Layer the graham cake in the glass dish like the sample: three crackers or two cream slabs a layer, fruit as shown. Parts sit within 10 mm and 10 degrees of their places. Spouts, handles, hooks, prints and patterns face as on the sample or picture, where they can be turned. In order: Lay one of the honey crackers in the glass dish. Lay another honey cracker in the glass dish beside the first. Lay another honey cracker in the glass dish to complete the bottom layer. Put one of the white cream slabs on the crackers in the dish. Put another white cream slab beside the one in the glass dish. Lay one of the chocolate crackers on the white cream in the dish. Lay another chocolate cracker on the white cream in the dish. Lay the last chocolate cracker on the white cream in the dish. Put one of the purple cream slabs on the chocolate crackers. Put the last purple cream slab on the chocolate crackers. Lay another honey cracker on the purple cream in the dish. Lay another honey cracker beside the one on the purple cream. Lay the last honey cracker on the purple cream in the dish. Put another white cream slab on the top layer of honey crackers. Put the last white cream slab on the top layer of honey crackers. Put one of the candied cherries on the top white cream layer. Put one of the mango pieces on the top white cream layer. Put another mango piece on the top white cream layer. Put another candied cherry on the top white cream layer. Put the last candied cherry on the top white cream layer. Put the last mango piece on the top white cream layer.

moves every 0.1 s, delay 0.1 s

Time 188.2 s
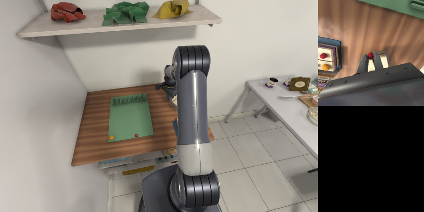C550 R521670404499600499436500577018e527559337 E484550

R528503536
R519502525
R510501513
R503500504
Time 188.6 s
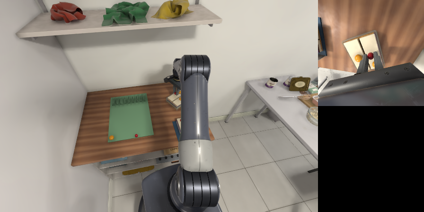C550 R534671420499600499436500577018e533570346 E484550

hold
R500499499501500500500
hold
hold
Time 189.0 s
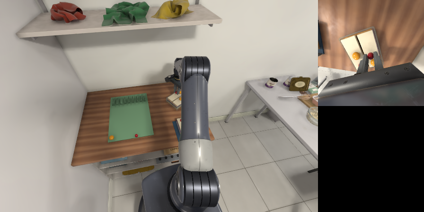C550 R534671421500600500436500577018e534571347 E484550

R500499499
hold
hold
R499499498
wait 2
